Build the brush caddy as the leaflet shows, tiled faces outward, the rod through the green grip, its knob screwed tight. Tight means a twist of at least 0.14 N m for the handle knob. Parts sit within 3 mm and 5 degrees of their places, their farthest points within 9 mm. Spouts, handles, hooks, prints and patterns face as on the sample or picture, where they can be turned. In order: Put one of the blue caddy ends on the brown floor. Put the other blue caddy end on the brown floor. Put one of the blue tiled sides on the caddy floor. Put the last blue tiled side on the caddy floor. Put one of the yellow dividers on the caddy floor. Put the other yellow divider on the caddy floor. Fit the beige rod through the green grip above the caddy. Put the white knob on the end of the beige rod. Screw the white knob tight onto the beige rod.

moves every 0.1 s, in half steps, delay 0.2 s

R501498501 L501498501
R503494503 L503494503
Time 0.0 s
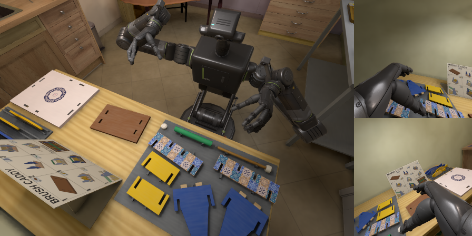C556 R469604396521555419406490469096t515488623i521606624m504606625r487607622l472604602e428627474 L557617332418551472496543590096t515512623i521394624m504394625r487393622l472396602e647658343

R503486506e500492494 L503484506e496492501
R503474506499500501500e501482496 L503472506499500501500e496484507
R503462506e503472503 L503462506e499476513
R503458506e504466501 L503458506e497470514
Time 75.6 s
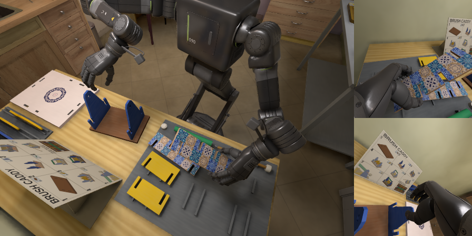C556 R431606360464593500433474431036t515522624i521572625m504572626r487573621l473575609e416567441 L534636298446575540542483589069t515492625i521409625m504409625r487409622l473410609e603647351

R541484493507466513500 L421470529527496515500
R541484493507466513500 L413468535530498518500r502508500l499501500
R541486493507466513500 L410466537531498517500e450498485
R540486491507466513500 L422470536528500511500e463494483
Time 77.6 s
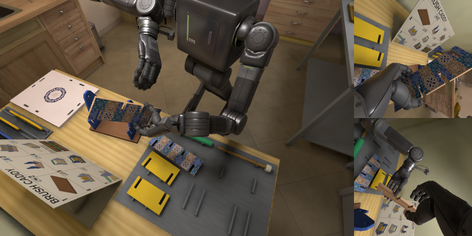C556 R473592348446572457558495419036t515522624i521572625m504572626r487573621l473575609e422552435 L470618334435507576550429550069t515493625i521409625m504409625r488409622l472412609e562648347

R489528475
R483524483
hold
R499502501 Lt501454488r501508500l498499500
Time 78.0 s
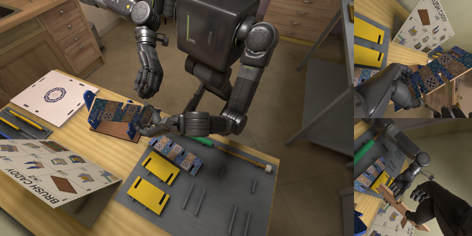C556 R473597342448571452569501427036t515522624i521572625m504572626r487573621l473575609e422555433 L470618334435507576550429550069t515493625i521409625m504409625r488409622l472412609e562648347

hold
hold
hold
hold
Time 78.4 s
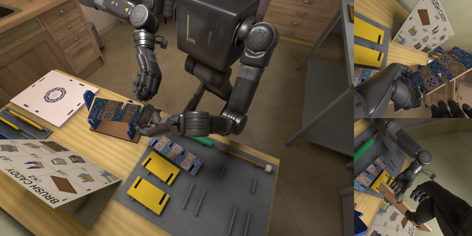C556 R472598341448571452569501427036t515522624i521572625m504572626r487573621l473575609e422556433 L470618334435507576550429550069t515493625i521409625m504409625r488409622l471410609e562648347

R503496503 L501498501
hold
hold
hold
R491508489500498500500t500503500i500499501m500497500r500498500l500497500
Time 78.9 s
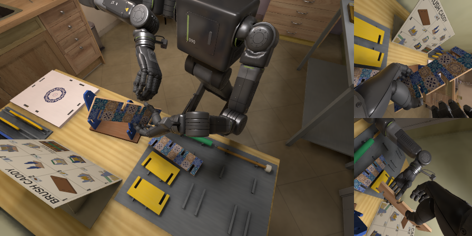C556 R472598341449571452569501427036t515522624i521572625m504572626r487573621l473575609e422556433 L470618334435507576550429550069t515493625i521409625m504409625r488409622l471410609e562648347

R481520476500498497500t500505500i500496501m500494500r500496500l500495500e499512496 Lr500508500l500501500
R474530472t500505500r500496500l500494500 L501498501
R476530473t500505500i500493500m500494500r500496500l500495500
R480528480t500504500i500493499m500494499r500496500l500495500 Ll500503501
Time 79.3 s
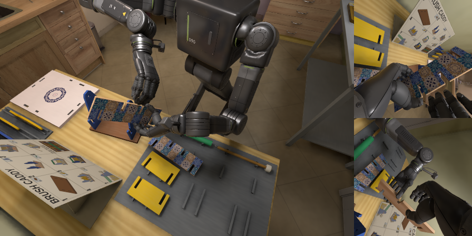C556 R470601338450572452569500428029t515525624i521570626m504568626r487570621l473571609e421557432 L470618334435507576550429550069t515493625i521409625m504409625r487409622l472410609e562648347

R487518487t500504500i500493499m500494499r500496500l500495500
R493510496t500504500i500494500m500494500r500496500l500496500
Rt500504500i500496500r500496500l500496500
Rt500504500i500495500m500495500r500496500l500496500
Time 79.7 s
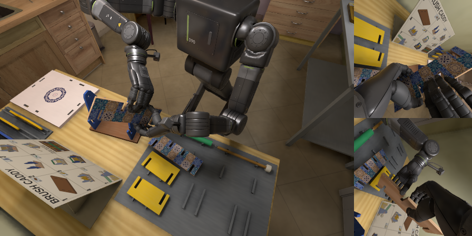C556 R466606333450572452569500428016t515530624i521561625m504561625r487565621l472565609e421562431 L470618334435507576550429550069t515493625i521409625m504409625r487409622l472411609e562648347

R501498501t500504500i500494500m500495500r500496500l500496500
Rt500504500i500499500m500495500r500496500l500496500
Rt499500500m500495500r500496500l500496500
Rt500509497i500493498m500498499r500492500l500492500
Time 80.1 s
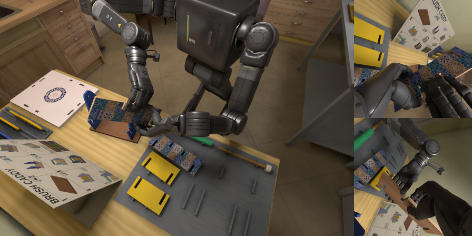C556 R466607333450572452569500428007t516534625i521557626m504555626r487560621l472560609e421562431 L470618334435507576550429550069t515493625i521409625m504409625r487409622l472411609e562648347

Rt502525489i499484494m500495496r500491500
Rt505538479i498477489m501491493
Rt505540477i498475487m501489493
Ri498474487m501488494r502494497 Lr501508500l501501500
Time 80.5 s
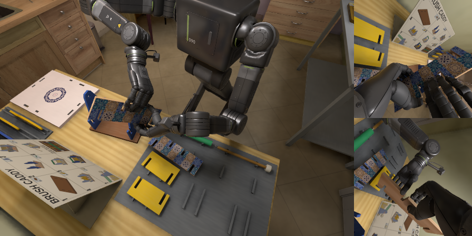C556 R466607333450572452569500428003t516537624i521556626m504554625r487552622l472552609e421562431 L470618334435507576550429550069t515493625i521409625m504409625r487409622l472411609e562648347

Rr502493497
hold
Rr501495498 Ll500503501
Lt500464493i500519499m501512498r501506500l500502501
Lt500488500i500506501m500504500r500502500l500501500
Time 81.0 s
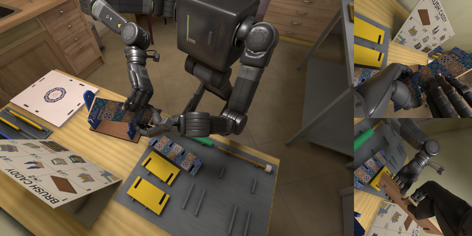C556 R465607333450572452569500428002t516538623i520556626m504553625r488550622l472551609e421562431 L471618334435507576550429550069t515493625i521409625m504409625r487409622l472411609e562648347

L500498503t500501500i500499500m500499500r500499500l500499500
Lt500501500i500499500m500499500r500499500l500498499
Lt500501500i500498500m500498500r500498500
Lt500501500i500498500m500498500r500497500l500497499
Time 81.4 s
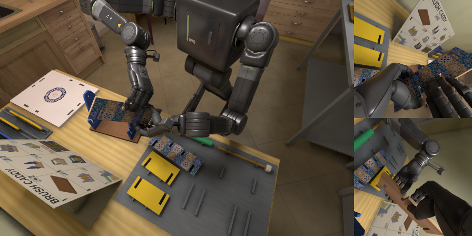C556 R466607333450572452569500428002t516538623i520556626m504553625r488550622l472551609e421562431 L470618334435507576550429550072t515495625i521408625m504408626r487408622l472411609e562648347

Lt500505499i500495500m500495500r500494500l500494498
Lt500512499i500490500m500490500r500491500l500488495
Lt500514499i500490499m500488500r500488500
Rt504537479r500495497 Lt500512499i500493499m500492500l500491496
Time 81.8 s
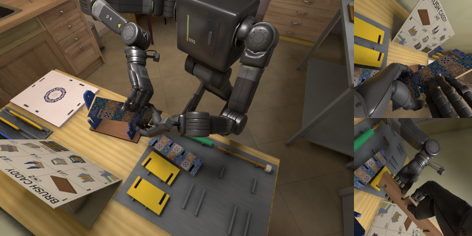C556 R466607333450572452569500428002t516538623i520557626m504554625r488550622l472551609e421562431 L470618334435507576550429550080t515499624i521403625m504404626r487403622l473407608e562648347

Lt500505499l499495497
hold
hold
Li500499500r501501500
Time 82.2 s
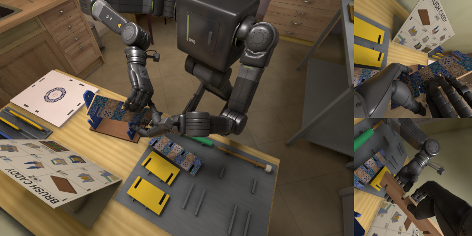C556 R466607333450572452569500428002t517538623i520557626m504553625r487549621l472551609e421562431 L470618334435507576550429550096t515512623i521395624m504394626r487393622l473398604e562648347

L504496499t500499500i501500500m500501500
L518496481i500501500r500501500
L536494460
Rt502537479i499473486r501497499 L549492439499502499500
L550492429491504497500i500499500
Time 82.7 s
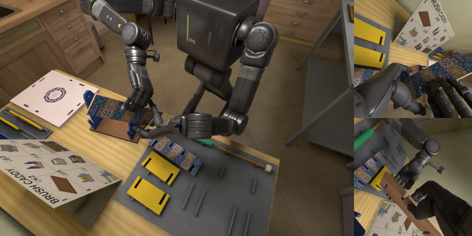C556 R465607333450572452569500428002t517538623i520557626m504553625r487549621l472551609e421562431 L473618331435507576550429550096t515511623i521396625m504395626r488394622l472399604e563648346

L528494438482506493500
R499498501501500499500r501495498 L497496455472508489500
R489498506501506493500 L479496468466510486500
R476500507503512489500 L476498476466508486500
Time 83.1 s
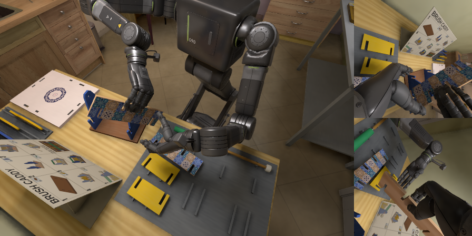C556 R466607333450572452569500428002t517538623i521557626m504553625r488550622l472551609e421562431 L480617317438517577549432555096t515511623i521395624m504395626r487394622l472399604e568643338

R466502509506518483500 L477502483466508486500
R458502509507522479500 L482504487465510488500
R455502509508524477500 L489508492465510488500
R452504509508526477500 L494510497466508486500
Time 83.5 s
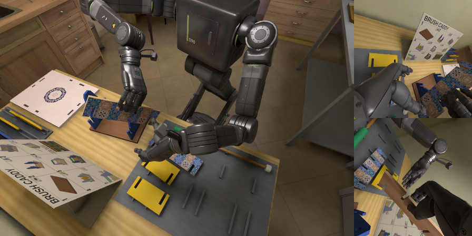C556 R460608334453578459561496421002t517538623i521557626m504553625r488549622l472551609e420563433 L476619312447542574547443567096t515511623i521395624m504395626r487394622l472399604e564635330

R453504507508526477500 L497514503466508486500
R453504507508526477500 L500514506466510486500
R453504507507526479500 L504518510467510488500
R452504509507526479500 L507520513466508489500
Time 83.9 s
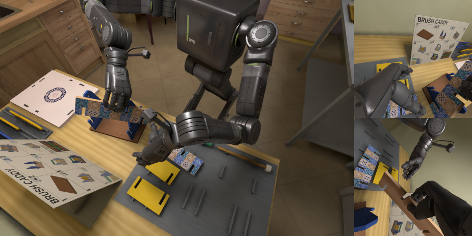C556 R450609336461588473544492411002t517538623i521557626m504553625r488549622l472551609e418565437 L475623310457565563547456577096t515511623i521395624m504395626r487394622l472399604e564630326

R455504509508524477500t501536480m500489494r501494497e496502513 L509524517465508488500
R453504507507524476500e496502513 L513526521466510486500
R452504509508526477500 L517528525466510486500
R452504509508526477500 L521530530466510486500
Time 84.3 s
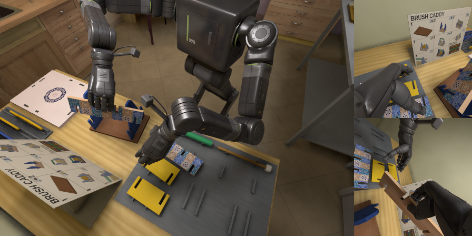C556 R440611338473595485525492404002t516538623i521557626m503553625r488549622l472551609e416567440 L477629312468582547549472582096t515511623i521395624m504395626r487394622l472398604e566629325

R453504507508524477500 L526536537467510488500
R455508509508524477500 L530540541467510488500
R458526514507524479500 L534546545467508488500
R462546519507522482500 L534554545469508486500
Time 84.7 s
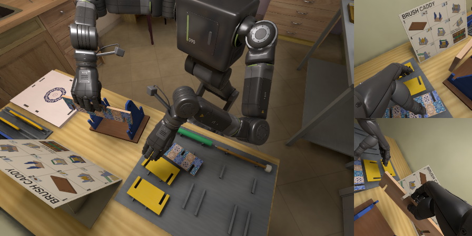C556 R430613339488599495505495400002t516538623i521557626m502553625r488549621l472551609e416568442 L482637318480594526553488584096t515511623i521395624m504395626r487394622l472398604e571631326

R478562523504514487500 L529568537474508489500
R495566523501506496500e494522517 L520574525483506492500
R504558518500502500500e496518516 L511566514490502496500l500498499
R507542513 L506548506
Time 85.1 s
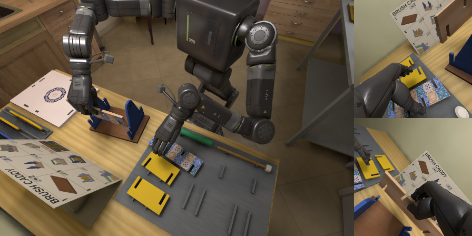C556 R424624344500600500492500400002t516538623i521557626m502553625r488549621l472551609e414574445 L488650326489599507558501582096t515511623i521395624m504395626r487394622l472398604e578635329

R504520507 L501526501
hold
hold
hold
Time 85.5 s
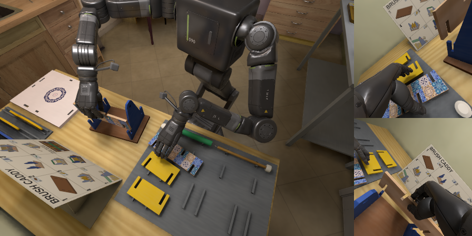C556 R424632346500600500491500400002t516538623i521557626m502553625r488549621l472551609e414577447 L489659327491599504558502581096t515511623i521395624m504395626r487394622l472396603e582638332

hold
Rt500536481i498472486m503489494
L501496501
R504496501
Rt500537480i498473486m500490495
hold
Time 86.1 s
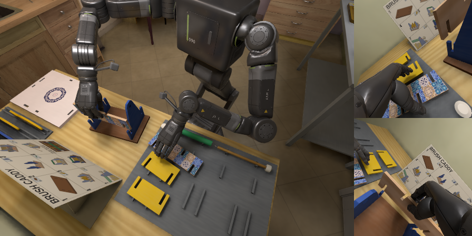C556 R424632346500600500491500400002t516537623i521556626m505553625r488549621l472551609e413577447 L489659327491599504558502581096t515511623i521395624m504395626r487394622l472396603e582638332

hold
R503510508496498499500
R504522516492494500500
R502526516493494501500
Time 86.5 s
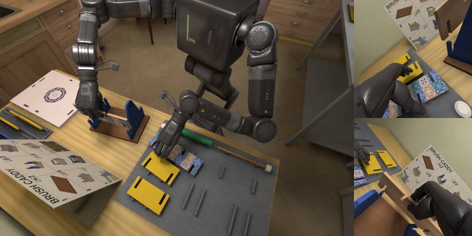C556 R425632346500600499492499400002t516537624i521556626m505553625r488549622l472551609e414577447 L489659327490599504558502581096t515511623i521395624m504395626r487394622l472396603e582638332

R501520510
R503510503497500500500
R503502500
R501498501500500500500 L503498500
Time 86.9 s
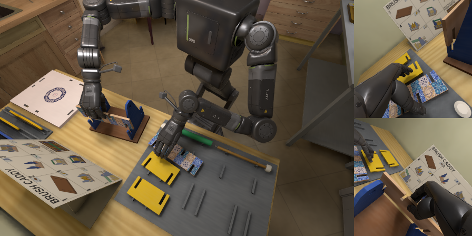C556 R425637348500600495495495400002t516537624i521556626m505553625r488549622l472551609e413580451 L489659327491599504558502581096t515511623i521395624m504395626r487394622l472396603e582638332

hold
R501496501
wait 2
R503500500
R503504500
R501508501
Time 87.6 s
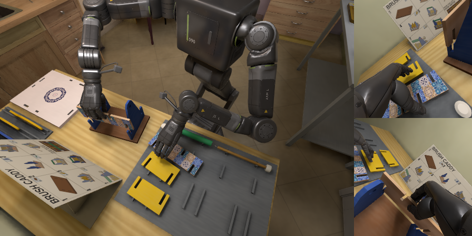C556 R425638348500600495495495400002t516537624i521556626m505553625r488549622l472551609e413581451 L489659327491599504558502581096t515511623i521395624m504395626r487394622l472396603e582638332

R501508501499500501500
R501508501
R501508501
R501510501
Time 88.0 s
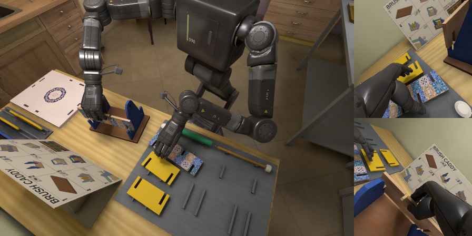C556 R425640348500600495495495400002t516537624i521556626m505553625r488549622l472551609e413582451 L489659327491599504558502581096t515511623i521395624m504395626r487394622l472396603e582638332

R501510501
R501510501
R501510501
R503510500
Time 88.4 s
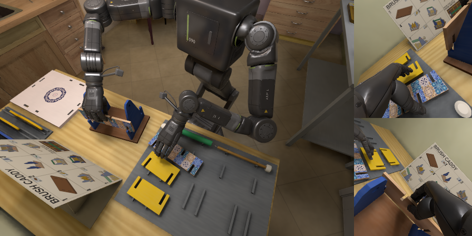C556 R425642348499600494495494400002t516537624i521556626m505553625r488549621l472551609e413583451 L489659327491599504558502581096t515511623i521395624m504395626r487394622l472396603e582638332

R504510501
R504510501
R501510501
R501510501
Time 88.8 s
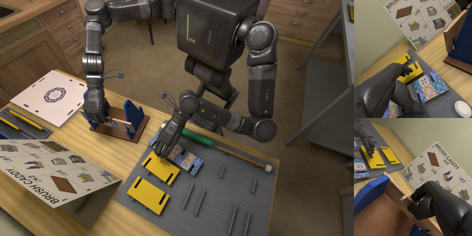C556 R425644348499600494495494400002t516537624i521556626m505553625r488549621l472551609e413584451 L489659327491599504558502581096t515511623i521395624m504395626r487394622l472396603e582638332

R501508501
R501508501
R501510501
R503510500
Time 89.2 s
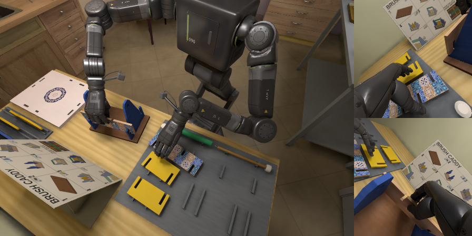C556 R425647348499600495495494400002t516537624i521556626m505553625r488549621l472551609e413586451 L489659327491599504558502581096t515511623i521395624m504395626r487394622l472396603e582638332

R503510500
R503510503e500498497
R503512503
R503512500t501536481r501493496
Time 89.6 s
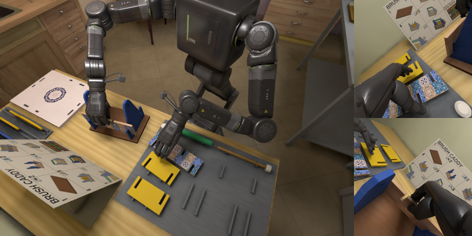C556 R425649348499600494495494400002t516537624i521556626m505553625r488549622l472551609e413587451 L489659327491599504558502581096t515511623i521395624m504395626r487394622l472396603e582638332

R504516501
R503518503
R504520501
R503498500
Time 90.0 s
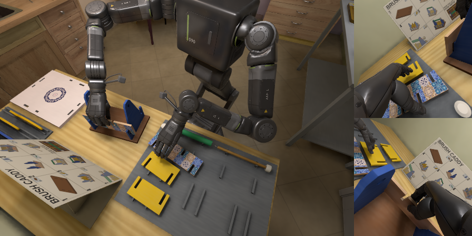C556 R425650348499600494494494400002t516537624i521556626m505553625r487549621l472551609e413586450 L489659327491599504558502581096t515511623i521395624m504395626r487394622l472396603e582638332

hold
hold
hold
hold
